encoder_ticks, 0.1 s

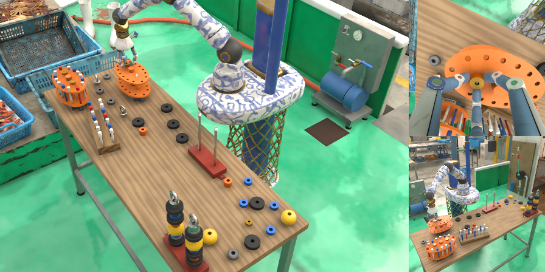R joints 58 45 -3 82 3 53 -143, 334 -471 155, 0 0 -100, 15 99 0, 31, tips 0 -24 146, 20 12 146, -20 11 146. Torso joints 579. Base. Camera 1091 1262 1326, -43 -61 -67, -82 58 1
2709,2560,2017,2981,2077,2652,422,31,0,-24,146,20,12,146,-20,11,146,579,0,0,2048

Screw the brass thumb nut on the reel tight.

2750,2562,2080,2980,2021,2650,207,26,0,-21,146,17,10,146,-17,10,146,579,0,0,2048
